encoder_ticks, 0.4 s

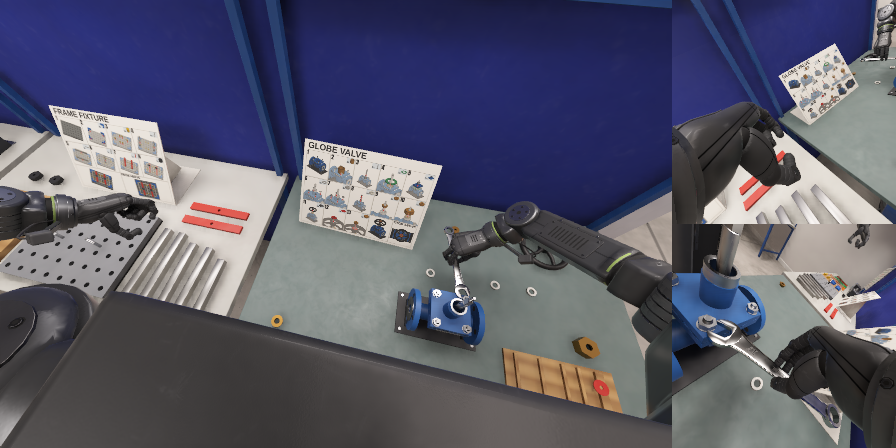R joints 58 46 -93 65 123 -63 -103, 456 -256 138, -7 -1 -100, -24 97 1, 12, tips 11 25 104, 19 51 105, 4 50 105, -8 36 47, -18 35 42. L joints 73 112 -106 100 155 -45 -69, 301 482 319, 0 -40 -92, -93 33 -14, 15, tips 14 -20 90, 14 -59 92, 6 -36 62, -8 -34 55, -18 -33 50. Torso joints 940. Base. Head 13 59. Camera 119 16 794, 50 11 -86, 22 -98 0
2708,2575,991,2790,3445,1336,879,12,11,25,104,19,51,105,4,50,105,-8,36,47,-18,35,42,2881,3327,840,3182,3807,1533,1257,15,14,-20,90,14,-59,92,6,-36,62,-8,-34,55,-18,-33,50,940,0,0,2048,2190,2720

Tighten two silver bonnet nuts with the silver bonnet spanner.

2715,2554,985,2790,3423,1301,848,0,12,46,96,18,41,102,4,39,99,-9,36,47,-18,34,43,2881,3328,840,3183,3807,1533,1257,15,14,-19,91,14,-59,92,6,-37,62,-8,-34,55,-18,-33,49,940,0,0,2048,2190,2720
